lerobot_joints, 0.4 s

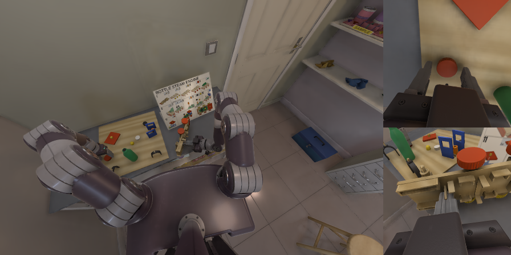R joints 8 65 30 111 -63 -75 -26, 360 -38 65, 40 81 -42, 89 -45 0, 4. L joints 42 46 41 66 -1 28 -35, 378 476 35, -1 0 -100, 11 -99 0, 62. Torso joints 795. Base. Camera 10 -12 836, 51 -10 -85, -19 -98 0
{"right_j1.pos": 8.4, "right_j2.pos": 65.0, "right_j3.pos": 29.9, "right_j4.pos": 111.4, "right_j5.pos": -63.0, "right_j6.pos": -75.4, "right_j7.pos": -25.7, "right_grip.pos": 4, "left_j1.pos": 42.0, "left_j2.pos": 46.0, "left_j3.pos": 40.6, "left_j4.pos": 66.2, "left_j5.pos": -0.5, "left_j6.pos": 27.8, "left_j7.pos": -35.1, "left_grip.pos": 65, "t1.pos": 795.5, "forward.pos": 0.0, "left.pos": 0.0, "turn_left.pos": 0.0}

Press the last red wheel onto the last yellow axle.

{"right_j1.pos": 8.5, "right_j2.pos": 65.0, "right_j3.pos": 29.9, "right_j4.pos": 111.4, "right_j5.pos": -63.1, "right_j6.pos": -75.5, "right_j7.pos": -25.9, "right_grip.pos": 0, "left_j1.pos": 42.1, "left_j2.pos": 48.2, "left_j3.pos": 40.7, "left_j4.pos": 64.9, "left_j5.pos": -0.6, "left_j6.pos": 26.6, "left_j7.pos": -35.2, "left_grip.pos": 65, "t1.pos": 795.6, "forward.pos": 0.0, "left.pos": -0.1, "turn_left.pos": 0.0}
